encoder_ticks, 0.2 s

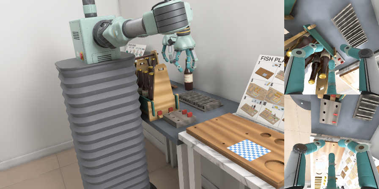R joints 131 80 -123 136 -115 104 -138, 328 -359 295, 7 3 -100, 94 -35 6, 38, tips 0 -27 147, 23 13 146, -23 14 147. L joints 85 5 -77 96 -140 128 35, 445 -53 277, 1 -1 -100, 99 -14 1, 49, tips 0 32 147, 28 -16 146, -28 -16 147. Torso joints 495. Base. Camera -294 -1220 538, 39 87 -31, 89 -44 -11
3537,2955,646,3595,734,3232,477,38,0,-27,147,23,13,146,-23,14,147,3016,2111,1171,3139,451,3508,2450,49,0,32,147,28,-16,146,-28,-16,147,495,0,0,2048

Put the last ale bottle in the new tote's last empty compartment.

3539,2955,647,3594,736,3234,476,38,0,-27,147,23,14,146,-23,13,147,3017,2145,1168,3099,449,3488,2512,48,0,32,147,28,-16,146,-29,-16,146,494,0,0,2048
